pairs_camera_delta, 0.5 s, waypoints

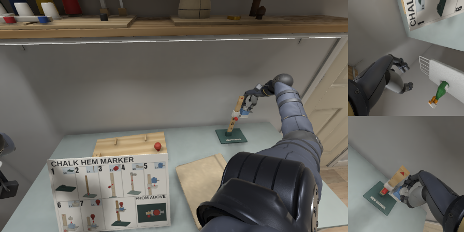R 401 -47 818, -7 80 60, -30 -59 75, 20, tips 15 30 124, 24 65 125, 6 65 124, -10 43 56, -22 41 51. L -516 116 378, -92 39 11, -2 23 -97, 38, tips 15 -20 125, 24 -73 125, 6 -73 125, -10 -40 66, -22 -39 59. Base. Head -49 39. Camera 1456, 0 -78 -63

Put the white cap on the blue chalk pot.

R: position x=+0 y=+0 z=+0 rotation rx=-0.1 ry=+0.0 rz=+0.0 grip=+4 thumb thumb_x=+0 thumb_y=-2 thumb_z=+0 index index_x=+0 index_y=+2 index_z=+0 middle middle_x=+0 middle_y=+2 middle_z=+0 ring ring_x=+0 ring_y=+0 ring_z=+0 little little_x=+0 little_y=+0 little_z=+0 | L: position x=+0 y=+0 z=+0 grip=+1 thumb thumb_x=+0 thumb_y=+0 thumb_z=+0 index index_x=+0 index_y=+0 index_z=+0 middle middle_x=+0 middle_y=+0 middle_z=+0 ring ring_x=+0 ring_y=-1 ring_z=-1 little little_x=+0 little_y=+0 little_z=+0 | head pan=+0.1 tilt=+0.0
